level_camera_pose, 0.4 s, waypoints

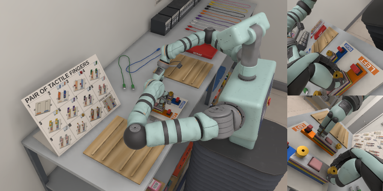R 86 929 1074, 1 100 1, -66 1 -75, 17, tips 12 25 104, 18 54 105, 4 55 105. L 107 928 941, -1 100 -1, -44 -2 -90, 15, tips 14 -25 104, 18 -53 105, 3 -53 105. Base. Camera 1847, 1 68 74, 100 -1 0
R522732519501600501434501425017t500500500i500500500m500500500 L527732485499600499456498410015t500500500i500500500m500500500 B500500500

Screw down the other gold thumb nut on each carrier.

R521732518500600500400500503001t501507498i499496499m500497499 L526732486500600500403500478001t500492498i499507498m500504499
